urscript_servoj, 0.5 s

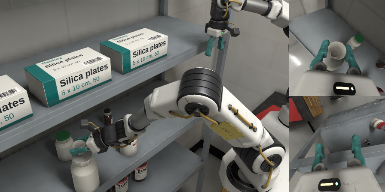R joints 58 49 113 95 134 -104 -129, 401 -110 1464, 0 0 -100, 0 100 0, 72. L joints 62 37 37 115 26 -33 140, 526 458 1255, 72 51 -48, 58 -82 0, 37. Torso joints 925. Camera -98 764 1889, 59 -59 -55, -70 -71 0
servoj([1.0083, 0.8637, 1.9662, 1.6559, 2.3347, -1.8097, -2.2500]) # right
rq_move(0) # right
servoj([1.0827, 0.6488, 0.6539, 2.0086, 0.4578, -0.5802, 2.4494]) # left
rq_move(123) # left
set_torso([0.925])

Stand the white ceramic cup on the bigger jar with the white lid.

servoj([1.0760, 0.6465, 0.6520, 2.0090, 0.4687, -0.5800, 2.4446]) # left
rq_move(144) # left
